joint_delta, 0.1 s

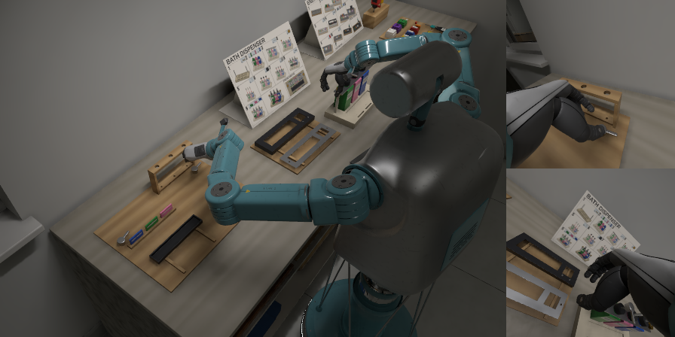R joints 115 59 -104 119 -116 68 -114, 519 -251 224, 0 0 -100, 100 -1 0, 35, tips 15 22 124, 24 72 125, 7 72 125. L joints 77 40 -83 86 26 -70 132, 670 265 103, 49 -27 -83, -48 -88 0, 19, tips 15 -23 124, 16 -71 125, 6 -43 74. Torso joints 292. Base. Camera -261 823 1139, 52 -46 -72, -66 -75 1

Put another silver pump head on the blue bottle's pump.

R500500500500500500500501t500500500i500500500m500500500 L471458484434433522601501t500501500i500499500m500500500 B500500500
